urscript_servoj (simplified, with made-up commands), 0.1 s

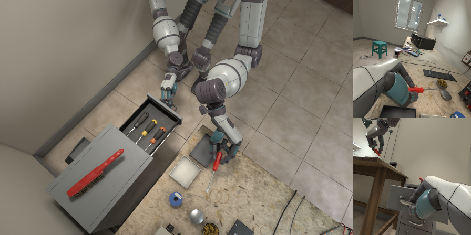R joints 25 15 -56 91 84 32 -51, 505 172 27, 58 51 -64, 74 -1 67, 0, tips 20 53 151, 31 65 155, 6 59 151. L joints 32 18 10 118 -27 -89 107, 661 538 310, 68 20 -71, 27 -96 -2, 5, tips 24 -40 153, 24 -75 154, 9 -56 78. Torso joints 408. Camera 903 507 1146, -30 -21 -93, -62 78 2
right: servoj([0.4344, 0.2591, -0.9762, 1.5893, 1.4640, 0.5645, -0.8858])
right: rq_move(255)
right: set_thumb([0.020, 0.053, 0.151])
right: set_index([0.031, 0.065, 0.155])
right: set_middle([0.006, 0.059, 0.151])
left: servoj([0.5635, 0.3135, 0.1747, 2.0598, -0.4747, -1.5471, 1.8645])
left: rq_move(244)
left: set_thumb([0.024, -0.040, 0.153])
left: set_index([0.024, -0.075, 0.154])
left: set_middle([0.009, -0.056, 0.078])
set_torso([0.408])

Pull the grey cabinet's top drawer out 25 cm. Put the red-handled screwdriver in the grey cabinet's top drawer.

right: servoj([0.4297, 0.2576, -0.9721, 1.6004, 1.4775, 0.5529, -0.9096])
right: set_index([0.030, 0.066, 0.155])
right: set_middle([0.006, 0.060, 0.151])
left: servoj([0.5653, 0.2964, 0.1251, 2.0833, -0.4923, -1.5637, 1.8490])
left: rq_move(255)
left: set_thumb([0.025, -0.050, 0.150])
left: set_index([0.026, -0.065, 0.151])
